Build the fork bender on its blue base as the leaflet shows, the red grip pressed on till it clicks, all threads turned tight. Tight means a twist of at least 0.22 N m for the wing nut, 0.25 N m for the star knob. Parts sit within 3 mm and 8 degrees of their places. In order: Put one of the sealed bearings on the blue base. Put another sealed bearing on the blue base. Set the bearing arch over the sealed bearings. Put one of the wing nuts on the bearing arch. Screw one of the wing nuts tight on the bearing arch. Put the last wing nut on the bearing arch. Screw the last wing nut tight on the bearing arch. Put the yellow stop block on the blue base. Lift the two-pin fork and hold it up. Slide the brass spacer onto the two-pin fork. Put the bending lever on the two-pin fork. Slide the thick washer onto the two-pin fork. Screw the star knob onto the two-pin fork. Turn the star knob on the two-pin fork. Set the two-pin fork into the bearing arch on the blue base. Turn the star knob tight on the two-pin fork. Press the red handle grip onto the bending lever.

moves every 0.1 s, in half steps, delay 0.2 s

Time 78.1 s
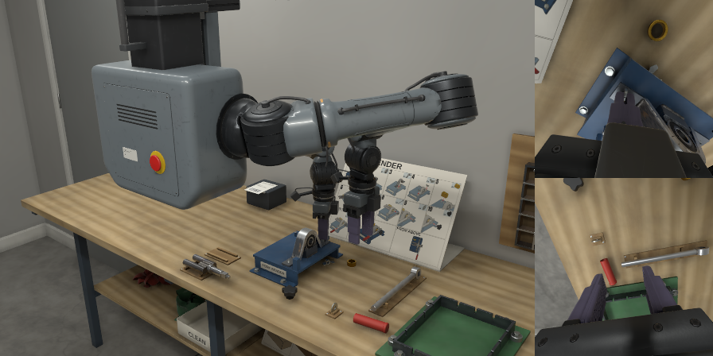C520 R556654565500600500566499575052e585554505 L539689636500600500461500408002e469599630

L500500500500618500500
L500500500500618500500
L500500500500618500500
L500500500500618500500
L500500500500618500500
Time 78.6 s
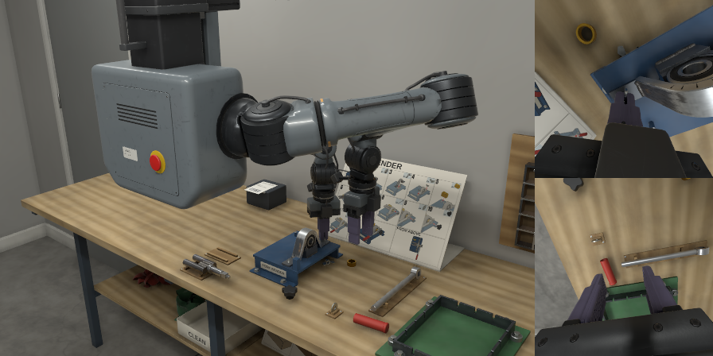C520 R556654564500600500566500575052e585554505 L539689636500600500400500496002e471594632

L500500500500618500500
L500500500500618500500
L500500500500618500500
L500500500500618500500e510468502
L500500500500618500500
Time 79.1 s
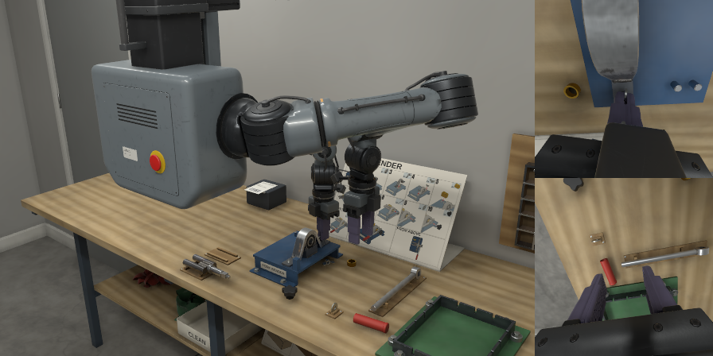C520 R556654565500600500566499575052e585554505 L539689636500600500453500588002e472589632

L500500500500618500500
L500500500500618500500
L500500500500618500500
L500500500500618500500e506480494
L500500500500618500500
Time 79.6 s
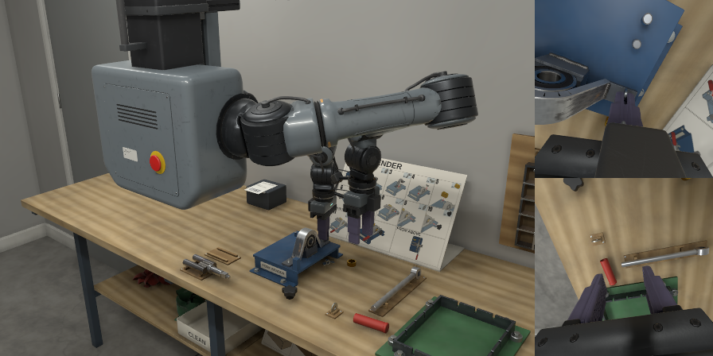C520 R556654565500600500566499575052e585554505 L539689636500600500559500581002e475580632

L500500500500592500500
L500500500500544500500
hold
hold
L500500500500498500525
